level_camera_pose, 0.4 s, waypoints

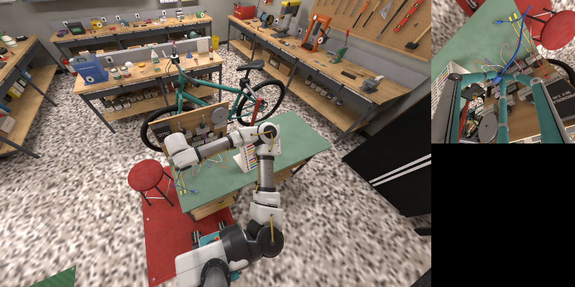R -156 719 426, -1 94 34, -72 -24 65, 7, tips 0 -21 198, 4 2 200, -4 1 200. Base. Camera 1165, -1 80 59, 100 1 0
R461680356499594534428476565007t500500500i500500500m500500500 B500500500

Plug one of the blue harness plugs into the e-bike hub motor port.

R461653361483576563402479498024t500517495i474485486m526486486
